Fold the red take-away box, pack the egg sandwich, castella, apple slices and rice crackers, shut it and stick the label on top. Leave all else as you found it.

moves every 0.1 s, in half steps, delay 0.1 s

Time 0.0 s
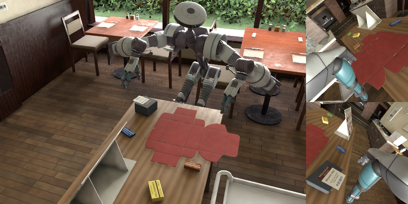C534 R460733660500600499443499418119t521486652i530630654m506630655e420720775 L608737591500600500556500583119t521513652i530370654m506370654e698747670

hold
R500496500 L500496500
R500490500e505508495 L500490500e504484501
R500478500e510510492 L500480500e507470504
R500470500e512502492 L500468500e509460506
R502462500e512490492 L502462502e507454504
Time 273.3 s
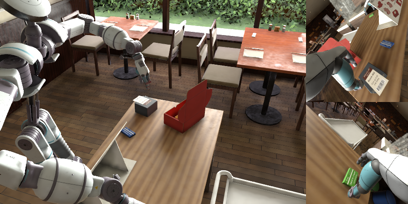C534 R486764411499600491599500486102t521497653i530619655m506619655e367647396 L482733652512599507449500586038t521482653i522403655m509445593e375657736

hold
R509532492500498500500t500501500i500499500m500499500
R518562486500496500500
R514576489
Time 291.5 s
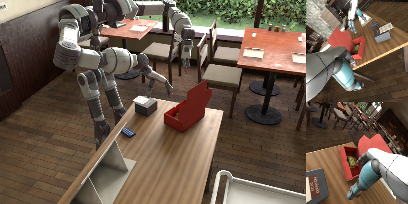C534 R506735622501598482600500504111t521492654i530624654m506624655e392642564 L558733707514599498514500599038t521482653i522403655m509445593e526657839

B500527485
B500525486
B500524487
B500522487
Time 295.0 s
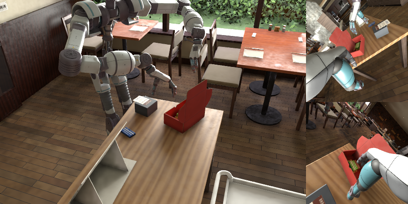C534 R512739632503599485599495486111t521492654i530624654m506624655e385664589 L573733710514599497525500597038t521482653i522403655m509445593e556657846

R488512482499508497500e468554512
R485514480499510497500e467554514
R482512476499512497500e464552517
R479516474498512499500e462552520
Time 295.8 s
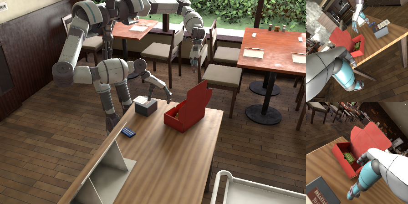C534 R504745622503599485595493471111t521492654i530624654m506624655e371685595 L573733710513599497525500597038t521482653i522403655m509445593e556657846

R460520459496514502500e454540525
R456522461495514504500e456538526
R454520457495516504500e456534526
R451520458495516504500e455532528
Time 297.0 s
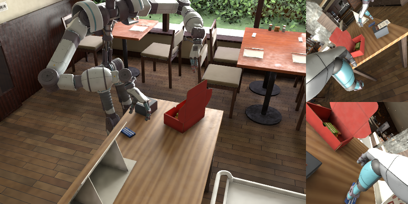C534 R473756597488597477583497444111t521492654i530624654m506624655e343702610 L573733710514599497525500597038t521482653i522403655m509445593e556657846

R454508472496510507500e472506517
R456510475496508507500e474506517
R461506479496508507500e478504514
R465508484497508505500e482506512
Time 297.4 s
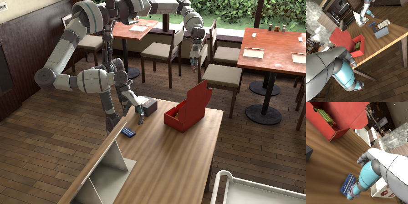C534 R463758591482595475579499438111t521492654i529624654m506624655e337704614 L573733710514599497525500597038t521482653i522403655m509445593e556657846

R471504485497506505500e483504510
R477504487498504503500e487502508
R483500489498504503500e491500506
R487504494e494502506
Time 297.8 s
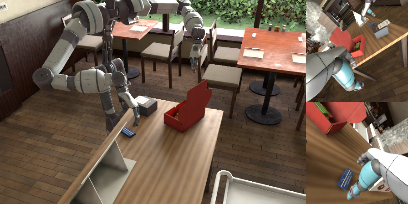C534 R457759588479594475576500435111t521492654i529624654m506624655e333704616 L573733710514599497525500597038t521482653i522403655m509445593e556657846

R493500496
hold
hold
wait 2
R501506498t500499500i500501500m500501500
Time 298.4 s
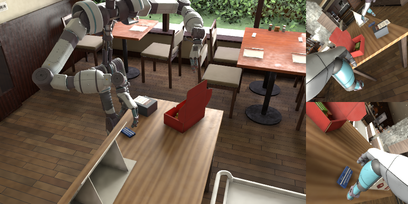C534 R456759587478594475576500435111t521492654i530624654m506624655e332704617 L573733710514599497525500597038t521482653i522403655m509445593e556657846

R501532488504506491500
R501558481508510484500
R500568483508510484500
R499560490
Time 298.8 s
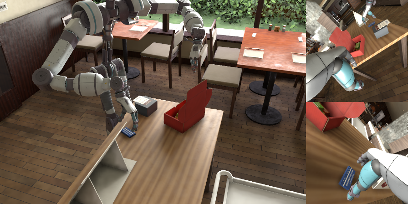C534 R456767585483596479573498431113t521491653i530625654m505624655e331706619 L573733710514599497525500597038t521482653i522403655m509445593e556657846

R501554496501502496500
R500548500
R502530501
R500512500500500500500
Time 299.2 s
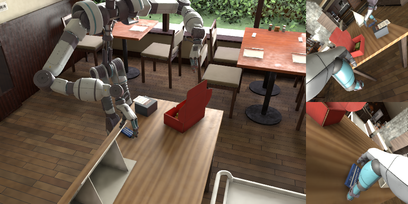C534 R456778584485597480572497430113t521491653i530625654m505624655e331710622 L573733710514599497525500597038t521482653i522403655m509445593e556657846

R500500500
hold
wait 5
Rt500502500i500496500m500497500
R502500501t500506500i500492500m500494500
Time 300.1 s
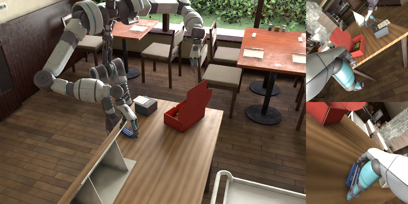C534 R456778584485597480572497430113t521491653i530624654m505624655e331711623 L573733710514599497525500597038t521482653i522403655m509445593e556657846

Rt500509500i500490500m500491500
Rt500510500i500490500m500490500
Rt500511500i500490500m500489500
Rt501511500i500495500m500495500
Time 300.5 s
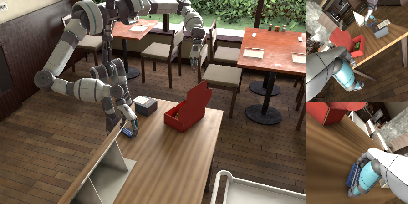C534 R457778584485597481572497430091t521501653i529611655m506613655e331711623 L573733710514599497525500597038t521482653i522403655m509445593e556657846

Rt501499500i501500500m500495500
Rt501502500i500498500m500499499
Rt501505501i500495501m500498500
Rt501511501i500493501m500498500
Ri500493500
hold
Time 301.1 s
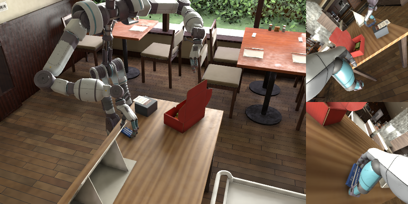C534 R457778584485597481572497430086t521503653i530609655m506609655e331711623 L573733710514599497525500597038t521482653i522403655m509445593e556657846

hold
hold
R504470501500494500500
R508436503498488499500e491464474
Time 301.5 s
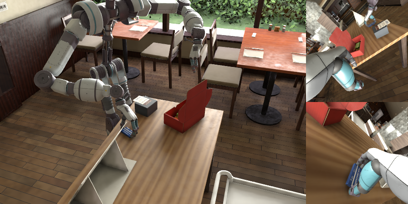C534 R457778584485597481572497430085t521503653i530608655m506609655e331711623 L573733710514599497525500597038t521482653i522403655m509445593e556657846

R516404506498480499500
R523400513500472500500
R539404517500464500500
R555426522500462500500
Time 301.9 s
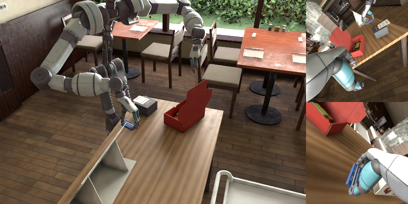C534 R460761586488597478580496440085t521503654i530609655m506609655e330702617 L573733710514599497525500597038t521482653i522403655m509445593e556657846

R570454525501460498500
R581472526501460498500
R588488528501460498500
R591496530500460500500
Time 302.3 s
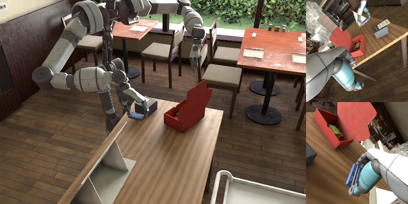C534 R473750591495597475594496465085t521503654i530609655m506609655e337701612 L573733710514599497525500597038t521482653i522403655m509445593e556657846

R591500530501460498500
R591500530501460498500
R591502530501460498500
R592502528501460498500
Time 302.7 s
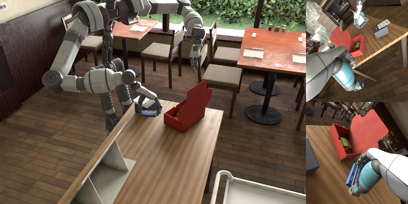C534 R492750597501597475600497493085t521503654i530609655m506609655e352705609 L573733710514599497525500597038t521482653i522403655m509445593e556657846

R592502528501460498500e582502485
R591502530500460500500
R589500529498460499500
R589504529501460498500
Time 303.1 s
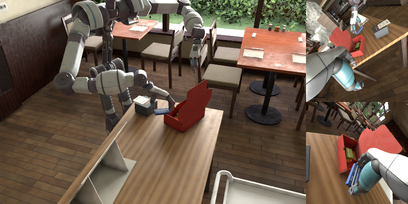C534 R511751603508597476598497521085t521503654i530609655m506609655e370706606 L573733710514599497525500597038t521482653i522403655m509445593e556657846

R589502529501460498500
R592500528501460498500
R591502530500460500500
R592502528500460500500
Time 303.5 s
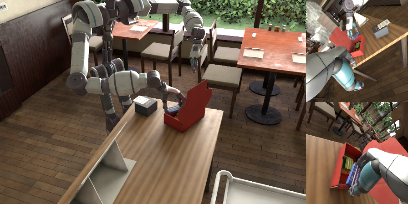C534 R530751609515597479587497549085t521503654i530609655m506609655e389706606 L573733710514599497525500597038t521482653i522403655m509445593e556657846

R591502530498460499500t500509500
R586500526499464497500
R554500517501478498500
R520500506500492500500
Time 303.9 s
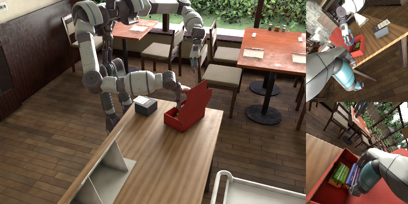C534 R549752615521597484570497571085t521504653i530609655m506609655e411705609 L573733710514599497525500597038t521482653i522403655m509445593e556657846

hold
hold
hold
hold
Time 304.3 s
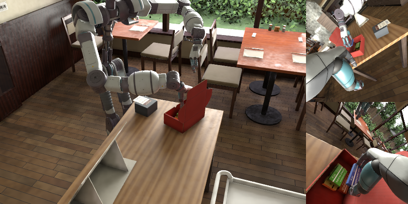C534 R552752615521597485568497574085t521504653i530609655m506609655e415705610 L573733710514599497525500597038t521482653i522403655m509445593e556657846

hold
R500502500
hold
hold
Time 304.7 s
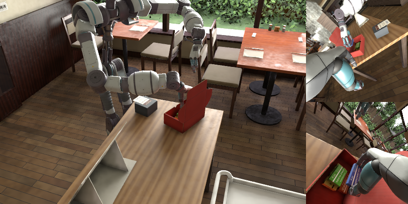C534 R552752616521597485568497573085t521504653i530609655m506609655e415705610 L573733710514599497525500597038t521482653i522403655m509445593e556657846

hold
hold
R511536488
R520568477
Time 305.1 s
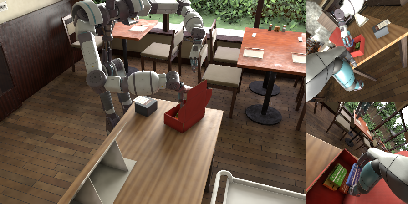C534 R552752615521597485568497573085t521504653i530609655m506609655e414705610 L573733710514599497525500597038t521482653i522403655m509445593e556657846

R519582479
R514564486
R504552493e508512513
R500546500t500507500i500495500e503510509
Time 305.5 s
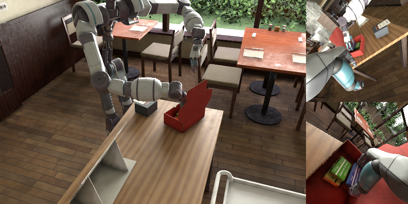C534 R555767611521597485568497573085t521504653i530609655m506609655e419709614 L573733710514599497525500597038t521482653i522403655m509445593e556657846

R500528500t500502500i500498500m500499500
Rt500499500i500501500m500501500
hold
Ri500501500m500501500
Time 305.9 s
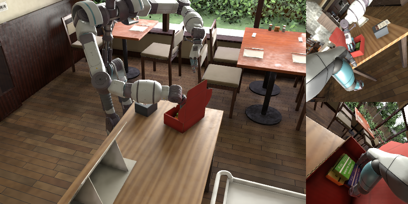C534 R555772611521597485568497573088t520502653i530610655m506610655e420710615 L573733710514599497525500597038t521482653i522403655m509445593e556657846

Rt500499500i500501500m500502500
Rt500497500i500503500m500503500
Rt501494500i500508500m500508500
Rt501496500i500507500
Rt501499500m500504500
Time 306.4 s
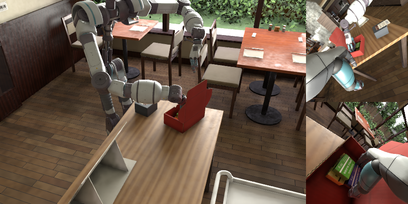C534 R555772611521597485568497573099t521497653i530616655m506616655e420710615 L573733710514599497525500597038t521482653i522403655m509445593e556657846

Rt500501500
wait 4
R500498500
hold
hold
hold
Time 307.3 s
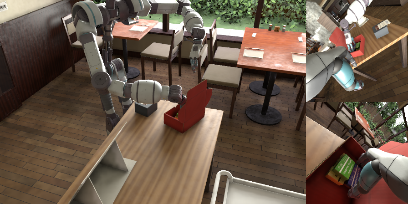C534 R555772611521597485568497573101t521497653i530618655m506618655e420710615 L573733710514599497525500597038t521482653i522403655m509445593e556657846

hold
Lt500503501i500495501m500500505
Lt500513502i503485502m499498524
Lt500523501i505479501m497473550
Lt501524499i507475498m497434552
Lt500518497i506483497m499438532
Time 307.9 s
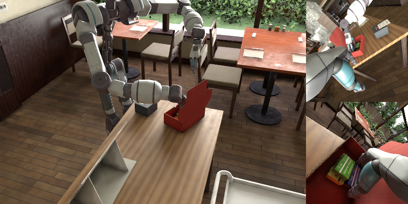C534 R555772611521597485568497573101t521497653i530618655m506618655e420710615 L573733710514599497525500597062t521496655i524387657m507441623e556657846

Lm500460508
Lm500481500
hold
hold
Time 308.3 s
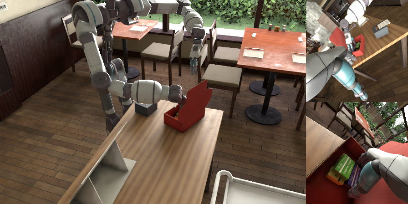C534 R555772611521597485568497573101t521497653i530618655m506618655e420710615 L573733710514599497525500597119t521513652i530370653m506375655e556657846

R496476502 L499494473493512500500t500494502i500502501m500502500
R492450504t500503500i500498500m500499500 L500488447486526500500t500491501i500505501m500506499
R485432504502498497500t500507500i500495500m500495500 L498484431481532499500t500488501i500508501m500509500
R477436506504496493500t500510500i500492500m500492500 L501486431481532499500t500489500i500509500m500510500
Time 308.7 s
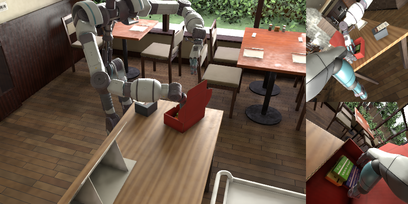C534 R555767612521596484568497573100t521498653i530618655m506618655e418709614 L573731705513599491533504594115t521508653i530373654m506374655e558659842

R463436504506492492500t500510500i500490500m500490500 L500486432481532499500t500490500i500509500m500511500
R458430501507490490500t500511500i500489500m500489500 L500484432483532500500t500490500i500510500m500511500
R456430490508490491500t500511500i500489500m500489500 L500484432483530500500t500489500i500510500m500510500
R458436477508490491500t500511500i500490500m500489500 L500486432481530499500t500489500i500510500m500510500
